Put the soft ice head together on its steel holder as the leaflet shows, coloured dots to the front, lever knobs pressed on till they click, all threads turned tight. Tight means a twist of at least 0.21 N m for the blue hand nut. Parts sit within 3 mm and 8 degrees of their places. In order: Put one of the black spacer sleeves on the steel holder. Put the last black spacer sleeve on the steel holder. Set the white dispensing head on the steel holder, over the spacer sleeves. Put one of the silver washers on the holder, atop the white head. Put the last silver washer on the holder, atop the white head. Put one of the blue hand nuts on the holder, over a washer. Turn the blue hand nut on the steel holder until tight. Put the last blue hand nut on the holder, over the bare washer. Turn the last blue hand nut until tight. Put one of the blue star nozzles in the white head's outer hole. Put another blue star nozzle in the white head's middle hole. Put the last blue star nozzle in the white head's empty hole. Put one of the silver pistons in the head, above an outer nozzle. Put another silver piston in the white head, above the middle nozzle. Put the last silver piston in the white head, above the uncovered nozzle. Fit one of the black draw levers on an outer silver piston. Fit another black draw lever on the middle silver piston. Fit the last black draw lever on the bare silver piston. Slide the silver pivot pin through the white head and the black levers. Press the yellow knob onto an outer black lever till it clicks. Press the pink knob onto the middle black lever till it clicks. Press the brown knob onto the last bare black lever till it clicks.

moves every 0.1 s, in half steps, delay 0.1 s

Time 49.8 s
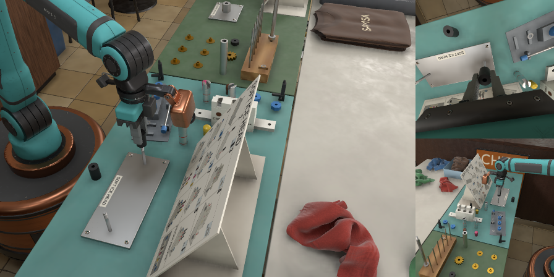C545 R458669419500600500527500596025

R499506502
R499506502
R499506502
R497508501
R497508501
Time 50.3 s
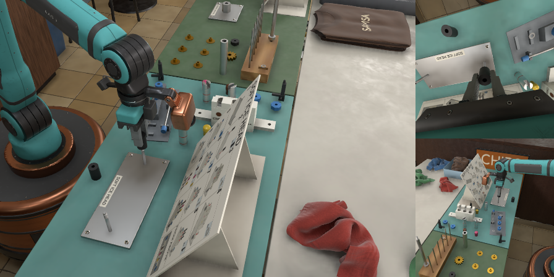C545 R458671419500600500527500596025

R499510502
R499510502
R499512502
R499512502
R498512504
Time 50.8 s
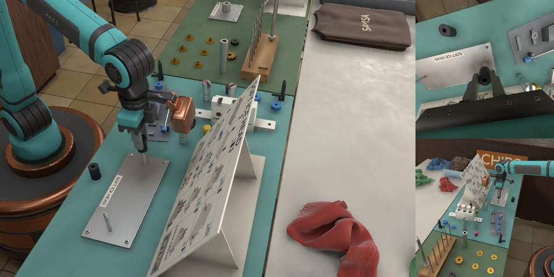C545 R458673419500600500527500596025

R498512504
R499512502
R497512501
R497512501
R499510502
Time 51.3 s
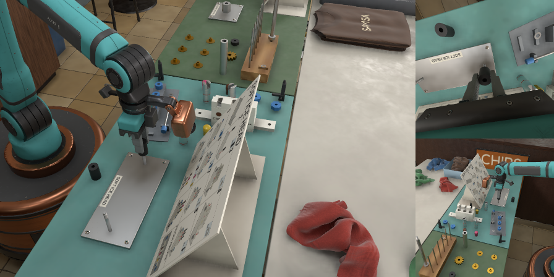C545 R458677419500600500527500596025

R499510502
R499512502
R499512502
R499512502
R499512502
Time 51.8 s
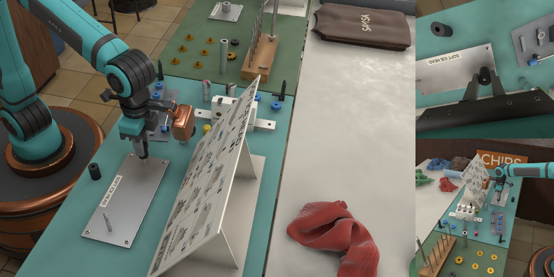C545 R458679419500600500527500596025

R497512501
R497512501
R499512502
R499512502
R499512502
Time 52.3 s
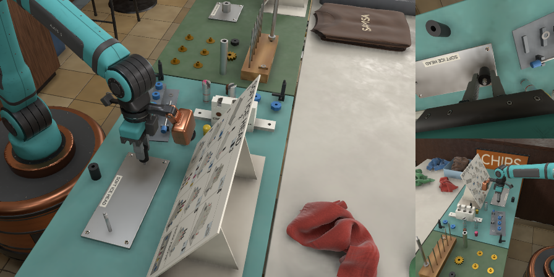C545 R458683419500600500527500596025

R499512502
R499512502
R499512502
R499512502
R499510502
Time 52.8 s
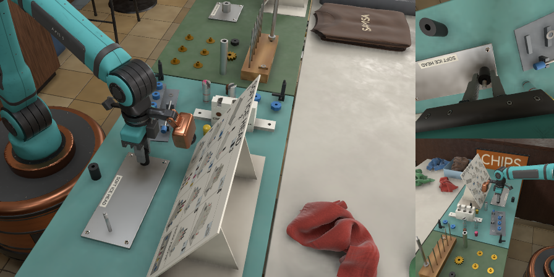C545 R458686419500600500527500596025

R499506502
R497502501
hold
hold
R499500502500500500510
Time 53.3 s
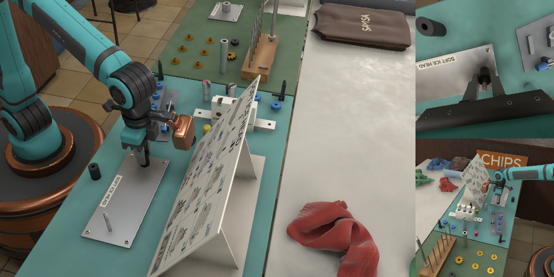C545 R458687419500600500527500596025

hold
hold
hold
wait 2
R499474502
R497450501
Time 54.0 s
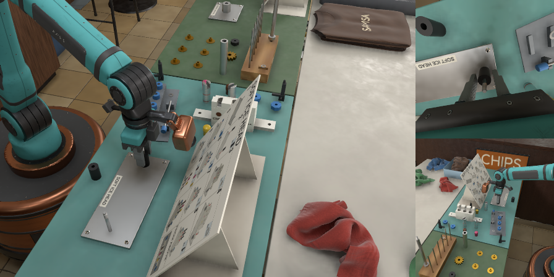C545 R458687419500600500527500596035

R493418501
R484404497
R459420489
R430452481500500500513
R401494471
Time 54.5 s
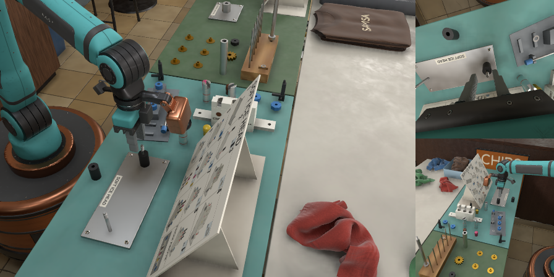C545 R454672418500600500527500596036

R386522467
R383536468
R395540471
R422532480
R447524486
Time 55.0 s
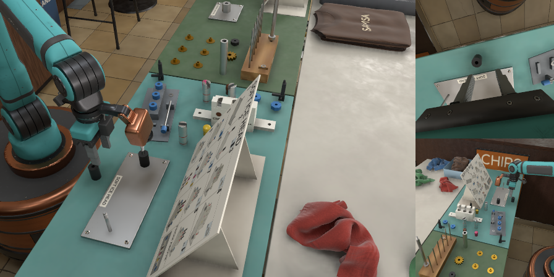C545 R432677411501600500527500596048

R472512495
hold
hold
hold
R496512500
R494528499
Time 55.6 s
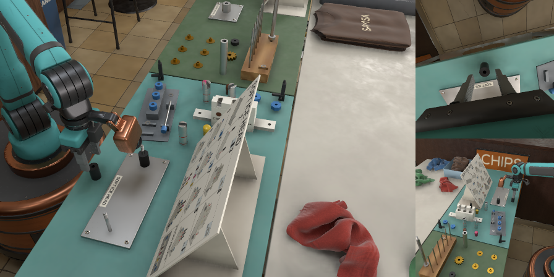C545 R427680410500600500527500596048

R494542499
R496544500
R497534501
R497524501
R499512502
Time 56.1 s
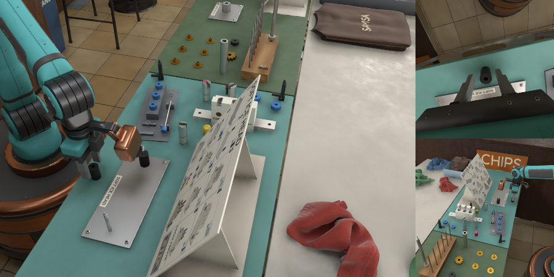C545 R426687410500600500527500596048

hold
R499500502
hold
hold
R498498504
R499498506500500500460
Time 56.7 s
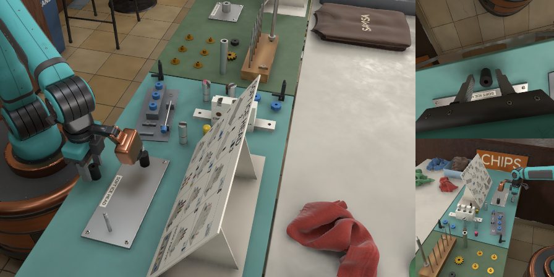C545 R426689409500600500527500596048

R499498506500500500460
R500496504500500500463
hold
hold
R499498502
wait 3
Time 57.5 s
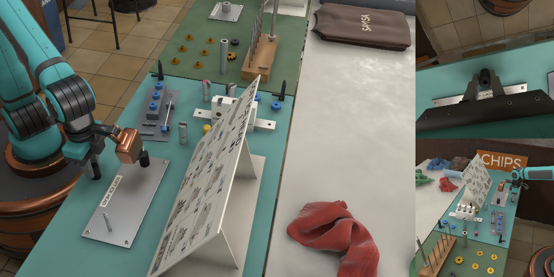C545 R426689410500600500527500596024

hold
R499478502
R500456500
R505428489
R509414473
R522420444
R533434416
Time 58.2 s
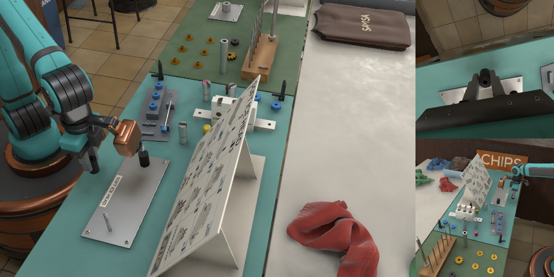C545 R427680408500600500527500596024

R542448396
R547456385
R548458383
R545462384
R541478398
